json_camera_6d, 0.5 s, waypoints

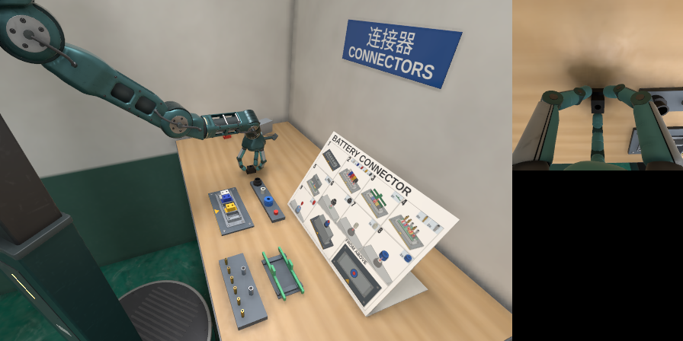R -7 -21 1097, 2 83 56, -21 56 -81, 39, tips 0 -20 153, 17 10 152, -38 22 153. Base. Camera 1432, -2 -83 -56
{"arm": {"position": [-0.007, -0.021, 1.097], "rotation": [0.978, 0.101, -0.184, -0.209, 0.555, -0.805], "gripper": 0.039, "thumb": [0.000, -0.020, 0.153], "index": [0.017, 0.010, 0.152], "middle": [-0.038, 0.022, 0.153]}, "base": [0.000, 0.000, 0.000]}

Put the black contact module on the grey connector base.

{"arm": {"position": [-0.007, -0.021, 1.097], "rotation": [0.978, 0.100, -0.184, -0.208, 0.555, -0.805], "gripper": 0.009, "thumb": [0.000, -0.010, 0.153], "index": [0.008, 0.005, 0.152], "middle": [-0.027, 0.016, 0.152]}, "base": [0.000, 0.000, 0.000]}
